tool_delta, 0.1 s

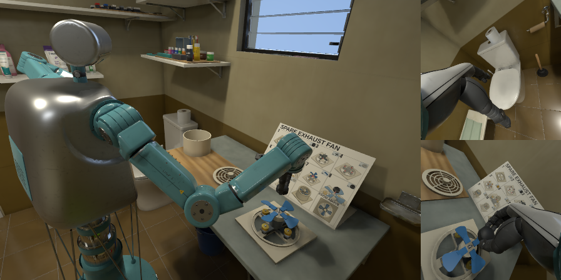R 265 444 596, 0 100 1, 48 -1 88, 32, tips 16 22 124, 24 69 126, 6 69 125. L -540 470 1222, 0 100 0, -28 0 -96, 96, tips 15 12 123, 21 -106 124, 4 -106 125. Base. Camera 627, 2 42 91, 100 -4 0

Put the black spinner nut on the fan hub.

R494489502500500500485t502519495i499491497m500491497 L500500500
